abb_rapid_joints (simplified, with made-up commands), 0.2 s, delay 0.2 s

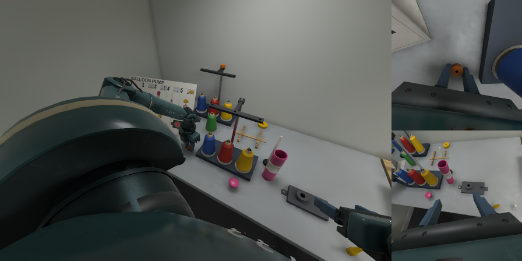R joints 44 31 -55 129 -144 80 33, 427 -13 258, 53 48 -70, 67 -75 0, 74. L joints 50 76 -87 80 -94 53 13, 363 524 14, 0 0 -100, 15 -99 0, 28. Torso joints 485. Base. Head 54 42. Camera 78 68 620, 43 60 -67, 81 -58 0
T_ROB_R: MoveAbsJ [43.7,30.6,-54.6,129.4,-144.1,80.1,33.0], v10, fine, tool0;
T_ROB_R: g_MoveTo 74.5;
T_ROB_L: MoveAbsJ [49.9,76.3,-86.5,80.3,-93.6,53.3,13.3], v10, fine, tool0;
T_ROB_L: g_MoveTo 28.3;
Set_torso [485.3];
Set_base [0.0,0.0,0.0];
Set_head [54.5,42.1];

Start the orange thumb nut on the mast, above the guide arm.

T_ROB_L: MoveAbsJ [50.2,76.8,-86.3,81.1,-93.9,53.8,13.6], v20, fine, tool0;
T_ROB_L: g_MoveTo 0.0;
Set_head [54.4,42.1];
